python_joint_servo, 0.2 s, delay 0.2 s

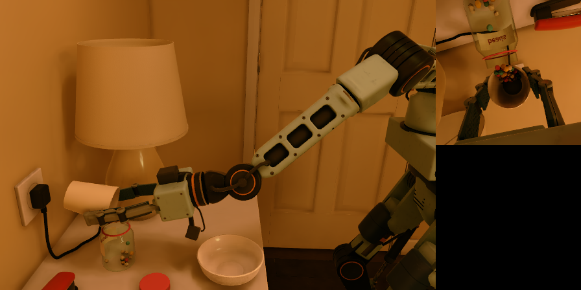R joints -52 76 -32 65 -109 28 -23, 811 347 929, 97 -2 -24, 2 100 -1, 66. Torso joints 366. Camera 566 958 1296, 3 -93 -35, -100 -4 1
arm.servo_j([-0.899, 1.326, -0.563, 1.132, -1.904, 0.497, -0.398])
arm.gripper.move(0.066)
torso.move(0.366)

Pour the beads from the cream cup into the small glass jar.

arm.servo_j([-0.916, 1.359, -0.579, 1.139, -1.958, 0.574, -0.306])
arm.gripper.move(0.056)
